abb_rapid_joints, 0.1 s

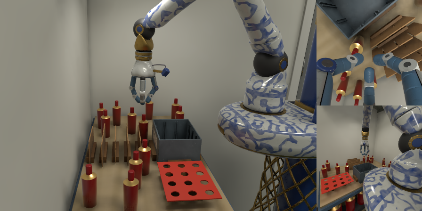R joints -24 33 -42 107 27 52 -54, 497 -67 198, -1 0 -100, 92 38 -1, 18, tips 0 -19 146, 14 8 145, -14 8 145. Torso joints 577. Base. Camera 583 880 485, -14 -94 -31, -99 14 4
MoveAbsJ [-23.8,32.6,-41.9,106.6,27.4,51.8,-53.9], vmax, fine, tool0;
g_MoveTo 18.3;
Set_thumb [0.0,-19.2,145.6];
Set_index [13.8,8.2,144.9];
Set_middle [-14.0,8.0,144.9];
Set_torso [577.4];
Set_base [0.0,0.0,0.0];

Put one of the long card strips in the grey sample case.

MoveAbsJ [-24.9,36.1,-41.6,104.0,30.1,51.6,-47.1], vmax, fine, tool0;
g_MoveTo 23.9;
Set_thumb [0.0,-20.2,146.5];
Set_index [17.1,10.1,146.4];
Set_middle [-17.4,9.9,146.4];
